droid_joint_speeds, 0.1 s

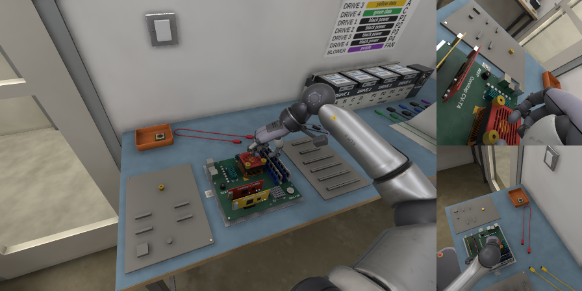R joints 151 97 50 102 116 87 135, 396 -350 81, 0 0 -100, 55 84 0, 13, tips 14 21 90, 14 58 91, 6 37 61, -8 34 54. Torso joints 651. Base. Head -30 42. Camera 122 -44 475, 64 -37 -67, -50 -87 0

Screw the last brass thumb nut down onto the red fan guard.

[-0.05, -0.27, -0.12, -0.24, 0.36, 0.13, -0.61, 0.84, 0.000, 0.000, 0.000, 0.000, 0.000, 0.000, 0.000, 0.000, 0.000, 0.000, 0.000, 0.000, 0.000, 0.000, 0.000, 0.00, 0.00, 0.00]
